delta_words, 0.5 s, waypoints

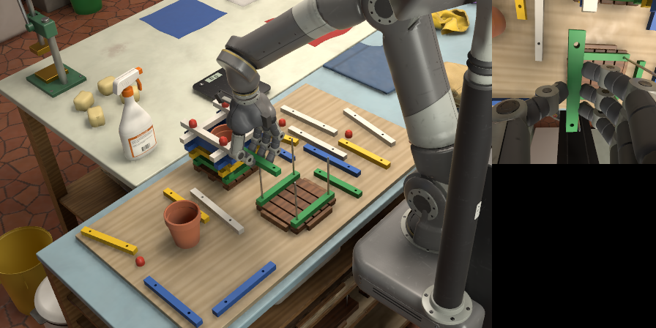R -66 1030 1261, 4 100 5, 71 -6 70, 12, tips 0 -19 175, 30 17 178, 0 17 178, -30 17 178. Base. Camera 1244, -6 64 77, 100 9 0

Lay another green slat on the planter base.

R right 58 down 5 near 11 cw 1 tipright 1 close 12t500521490i500487495m500487495r500487495 B500500500
